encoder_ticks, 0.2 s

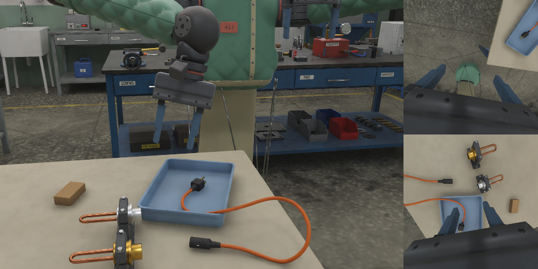R joints 102 37 -109 86 -95 82 50, 930 -265 1036, 16 -22 -96, -5 -97 22, 55. L joints 103 41 -85 119 105 -97 79, 635 92 1204, 0 0 -100, 0 -100 0, 110. Torso joints 696. Camera 1609 -268 1299, -93 8 -35, 8 100 0
3212,2474,807,3021,963,2983,2614,55,3217,2515,1086,3396,3239,939,2945,110,696

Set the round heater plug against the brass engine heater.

3181,2419,812,2934,971,2993,2816,44,3218,2516,1087,3397,3240,939,2945,110,696
